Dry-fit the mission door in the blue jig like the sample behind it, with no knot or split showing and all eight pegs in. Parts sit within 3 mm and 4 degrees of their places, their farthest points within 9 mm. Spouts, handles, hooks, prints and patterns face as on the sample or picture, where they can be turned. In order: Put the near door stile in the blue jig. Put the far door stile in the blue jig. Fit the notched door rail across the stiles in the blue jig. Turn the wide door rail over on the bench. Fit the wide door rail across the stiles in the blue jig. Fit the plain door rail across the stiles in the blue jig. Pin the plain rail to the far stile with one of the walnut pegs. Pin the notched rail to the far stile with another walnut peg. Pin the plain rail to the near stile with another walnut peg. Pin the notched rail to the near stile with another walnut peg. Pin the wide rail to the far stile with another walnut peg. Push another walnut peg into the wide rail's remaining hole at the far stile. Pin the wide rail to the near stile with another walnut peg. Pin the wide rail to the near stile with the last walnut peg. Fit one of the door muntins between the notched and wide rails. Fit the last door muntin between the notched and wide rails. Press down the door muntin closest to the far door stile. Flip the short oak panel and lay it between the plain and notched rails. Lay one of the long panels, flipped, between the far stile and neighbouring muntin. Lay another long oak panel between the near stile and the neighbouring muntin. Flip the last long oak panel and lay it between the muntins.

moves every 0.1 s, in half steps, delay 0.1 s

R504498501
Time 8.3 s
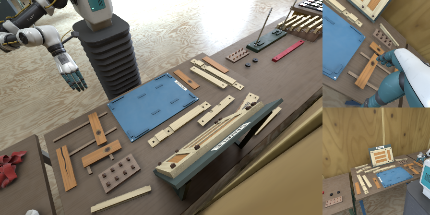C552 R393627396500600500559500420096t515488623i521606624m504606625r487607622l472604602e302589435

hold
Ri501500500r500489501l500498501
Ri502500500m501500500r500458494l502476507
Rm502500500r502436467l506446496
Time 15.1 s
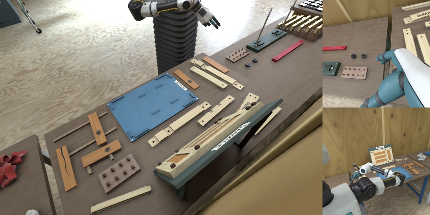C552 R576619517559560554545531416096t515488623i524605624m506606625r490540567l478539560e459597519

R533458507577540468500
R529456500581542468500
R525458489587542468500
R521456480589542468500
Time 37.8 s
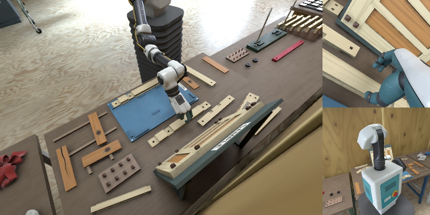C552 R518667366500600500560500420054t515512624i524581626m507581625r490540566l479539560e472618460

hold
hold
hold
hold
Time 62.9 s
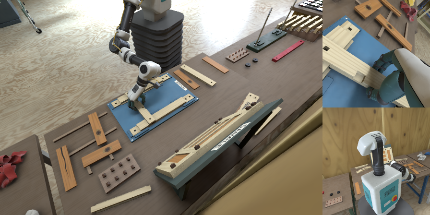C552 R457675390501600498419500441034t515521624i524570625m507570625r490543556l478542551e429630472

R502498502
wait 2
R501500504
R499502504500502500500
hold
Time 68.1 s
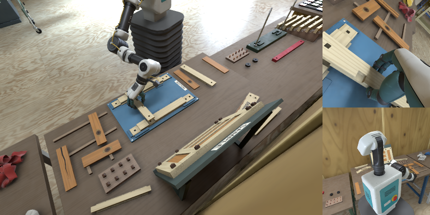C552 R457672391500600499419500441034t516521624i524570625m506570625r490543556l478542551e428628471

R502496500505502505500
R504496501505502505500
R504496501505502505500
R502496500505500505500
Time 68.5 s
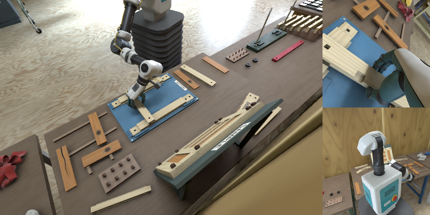C552 R458672390497600503418500442034t517521624i524570625m506570625r490543556l478542551e432630470

R502496500505500505500
hold
hold
R500496502
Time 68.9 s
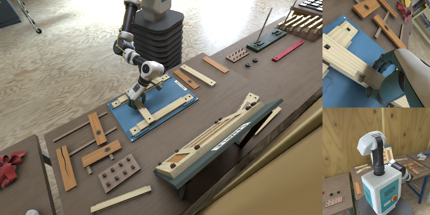C552 R458672390494600506418499442034t517521624i524570625m506570625r490543556l478542551e436631470

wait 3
R500496502498498498500
R500498502497498497500t501521495m500491498
R499498504495498495500
R499498504495498495500
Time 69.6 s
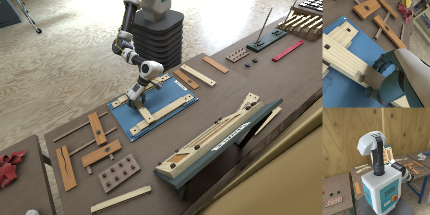C552 R458672390496600505419499441034t516521624i524570625m506570625r490543556l478542551e434630470

R499496504495496495500
R499496504495498497500
R502496502
hold
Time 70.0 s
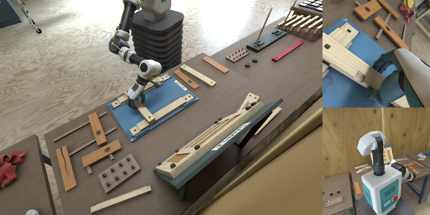C552 R457672390499600501420499440034t516521624i524570625m507570626r490543556l478542551e430629471

hold
hold
R502496502502500502500
R502496500503500503500
R502496500503500503500
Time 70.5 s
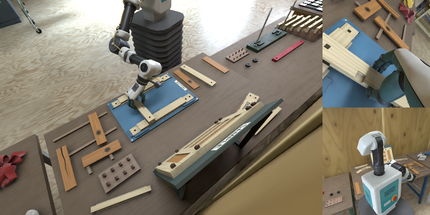C552 R458672390498600502420499440034t516521624i524570625m507570626r490543556l478542551e431629471

R502496500502500502500
hold
hold
hold
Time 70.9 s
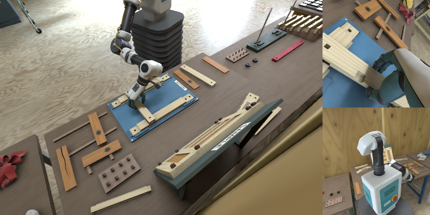C552 R458672390497600503420499440034t516521624i524570625m507570626r490543556l478542551e432630470

hold
hold
R500496502
hold
R500496502
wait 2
R502504502
R502512502500502500500
R502516502
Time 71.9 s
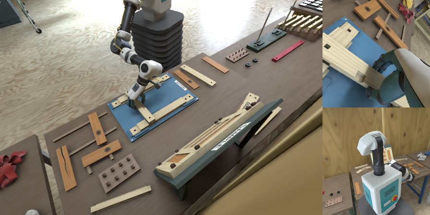C552 R457672390497600503420499440034t516521624i524570625m507570626r490543556l478542551e432630471

R500514502
R500510502
R499508504
Rt500521496m499491497
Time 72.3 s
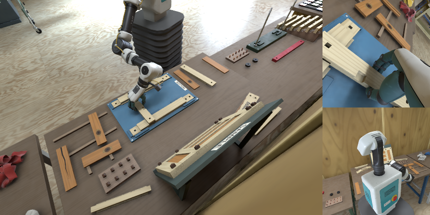C552 R457676390497600503419499441034t516521624i524570625m507570626r490543556l478542551e433631471

hold
hold
hold
hold
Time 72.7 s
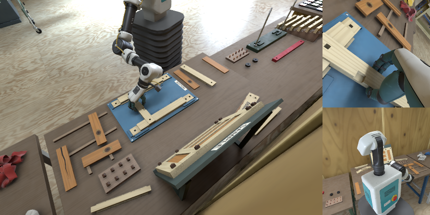C552 R457677390497600503419499441034t516521625i524570625m506570626r490543556l478542551e434632472

R501500504t502530491i498486496m500487495
R499504504t502531490i498484496m500486495
R499508504t502533489i498483495m500484494
R499508504m499484494
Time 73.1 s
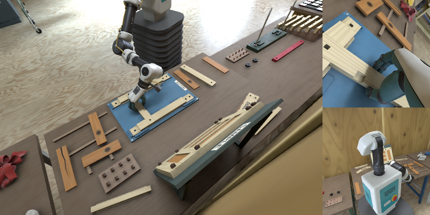C552 R457677390497600503419499441034t516521625i524570625m507570625r490543556l478542551e434632472

R499508504
hold
hold
R500498500500500500500
hold
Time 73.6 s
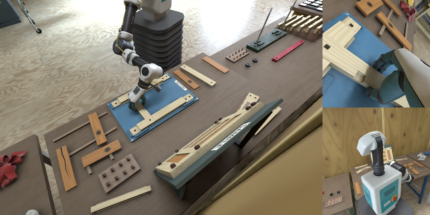C552 R457677390497600502419499441033t516521624i524570625m506570625r490543556l478542551e434632472

hold
R502498502
hold
R502496502
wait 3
Rt501527493i498486497m500487496
Rt500510498i499495499m500495499
Rt500499500i500501500m500501500
Rt500497500i500503500m500503500
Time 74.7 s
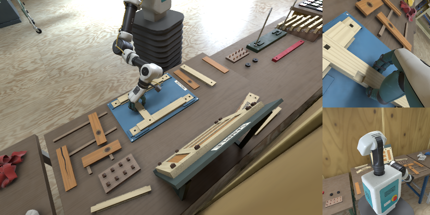C552 R457677390497600502419499441034t516521625i524570625m507570626r490543556l478542551e434632472

Rt500496500i500505500m500505500
Rt500493500i500509500m500509500r500498503l500499501
Rt499495500i500506500m500507500r500498506l501498505
Rt499498500i500503500m500504500r500499505l500498504
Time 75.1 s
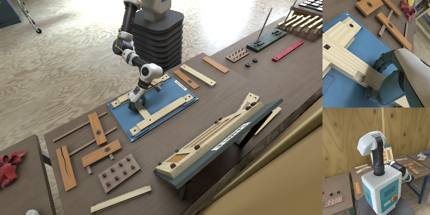C552 R457677390497600502419499441044t516516625i524575625m507575626r490542556l478542551e434632472

Rr500500503l501498504
R500486502r500500502l500499504
R499474504t500501500r500500502l501500504
R502460502r500500502
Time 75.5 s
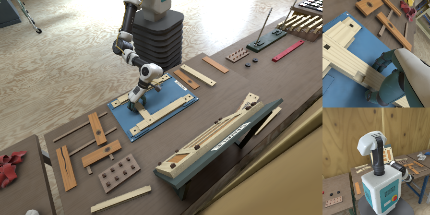C552 R457677390497600502419499441050t515514625i524579625m507579626r490541562l478539556e434632472

R502452502r500500502l501500502
R502454502r500500502
R500462502500500502500
R500478502r500500501
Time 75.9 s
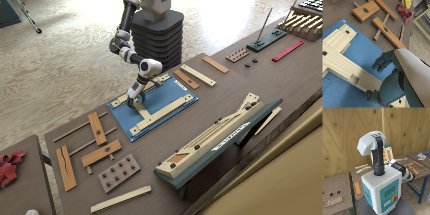C552 R457668391497600502419499441050t515515625i524579625m507579626r490541565l479539560e430627469

Rr500499501
R502496502
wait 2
B498502500
B489509500
